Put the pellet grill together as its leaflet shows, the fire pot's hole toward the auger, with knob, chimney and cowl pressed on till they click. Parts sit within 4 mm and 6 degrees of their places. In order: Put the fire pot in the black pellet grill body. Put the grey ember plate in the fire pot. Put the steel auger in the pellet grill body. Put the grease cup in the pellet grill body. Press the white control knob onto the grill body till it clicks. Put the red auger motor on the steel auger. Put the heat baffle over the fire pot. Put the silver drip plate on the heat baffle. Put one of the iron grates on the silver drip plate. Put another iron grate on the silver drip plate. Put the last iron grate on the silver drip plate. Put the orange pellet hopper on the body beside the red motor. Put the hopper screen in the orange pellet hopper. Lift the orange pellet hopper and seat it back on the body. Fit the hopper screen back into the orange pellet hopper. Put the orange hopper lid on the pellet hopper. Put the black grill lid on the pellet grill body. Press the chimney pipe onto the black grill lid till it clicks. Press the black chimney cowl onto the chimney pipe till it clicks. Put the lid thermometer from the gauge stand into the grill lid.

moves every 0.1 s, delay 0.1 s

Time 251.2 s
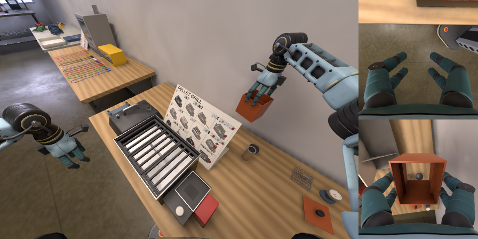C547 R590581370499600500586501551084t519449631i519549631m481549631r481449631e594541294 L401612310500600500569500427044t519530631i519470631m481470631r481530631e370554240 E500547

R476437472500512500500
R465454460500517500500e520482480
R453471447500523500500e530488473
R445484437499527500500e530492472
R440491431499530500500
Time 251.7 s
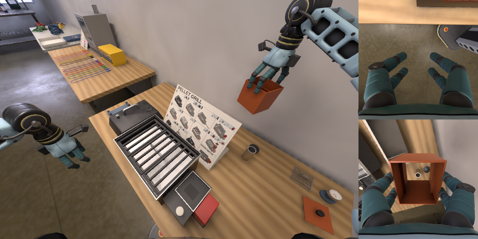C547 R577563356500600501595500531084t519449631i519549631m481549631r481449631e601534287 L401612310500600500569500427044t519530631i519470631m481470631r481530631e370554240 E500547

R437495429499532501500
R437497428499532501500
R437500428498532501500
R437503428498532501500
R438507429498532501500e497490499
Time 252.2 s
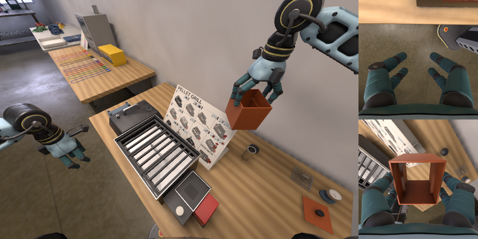C547 R553563331500600501600500490084t519449631i519549631m481549631r481449631e607533281 L401612311500600500569500427044t519530631i519470631m481470631r481530631e370554240 E500547

R438510429499532501500e492488503
R438513429499531501500e486484507
R438514429499531501500e479482512
R438516430499531501500e472478515
R441520434498530501500e466478518
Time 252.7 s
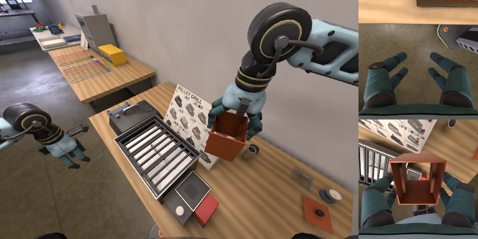C547 R529567306501600502587500452084t519449631i519549631m481549631r481449631e601527284 L401612311500600500569500427044t519530631i519470631m481470631r481530631e370554240 E500547

R446526439498527501500e463483521
R457539450498522501500e465493522
R468552462499517501500e470505523
R481567475e478516522
R491575486499506502500e484524520
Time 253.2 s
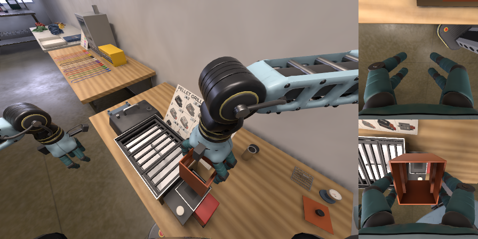C547 R514580289501600501571500430084t519449631i519549631m481549631r481449631e591522291 L401612311500600500569500427044t519530631i519470631m481470631r481530631e370554241 E500547

R497573492
R500563495
R500545496500500501500
R500528497
R500514498
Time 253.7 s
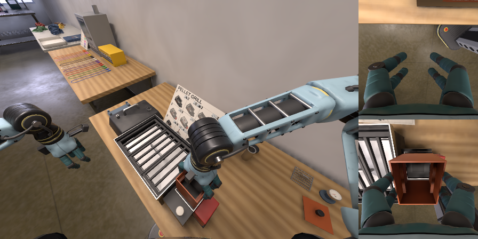C547 R512605287500600500569500427084t519449631i519549631m481549631r481449631e585532298 L401612311500600500569500427044t519530631i519470631m481470631r481530631e370554240 E500547

hold
hold
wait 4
R502499499
R502500499499500501500
R503502500
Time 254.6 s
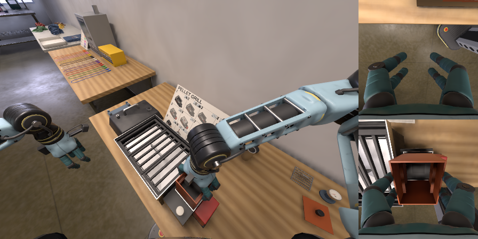C547 R512607287500600500569500427084t519449631i519549631m481549631r481449631e585533298 L401612311500600500569500427044t519530631i519470631m481470631r481530631e370554240 E500547

R502504499
R502505499
R501505499
R501505499
R501505499
